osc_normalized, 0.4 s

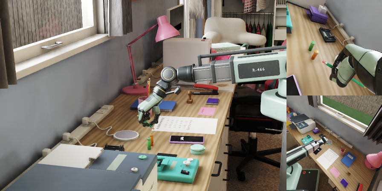R 526 -346 803, 0 0 -100, 100 -10 0, 0, tips 18 36 106, 19 54 108, 7 45 65, -10 41 57. Camera 1379 1133 1423, -47 -84 -27, -87 49 -2

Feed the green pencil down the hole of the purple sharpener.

[-0.003, -0.001, 0.079, 0.000, 0.000, 0.000, 1.00, 0.000, 0.000, 0.000, 0.000, 0.000, 0.000, 0.000, 0.000, 0.000, 0.000, 0.000, 0.000]
